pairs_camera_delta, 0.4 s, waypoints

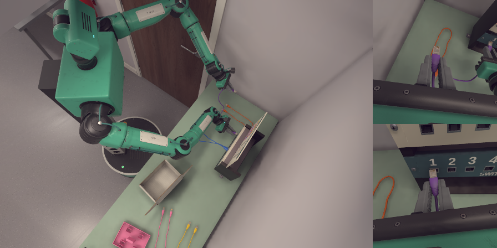R 305 56 1385, 74 58 34, -46 81 -37, 13. L 283 -216 1328, 62 52 59, -40 85 -34, 13. Base. Camera 1396, 4 -36 -93

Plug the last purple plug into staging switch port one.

R: position x=+0 y=+2 z=+0 grip=-13 | L: position x=+0 y=+0 z=+0 grip=-12 | base forward=+0 left=+0 turn_left=+0.0
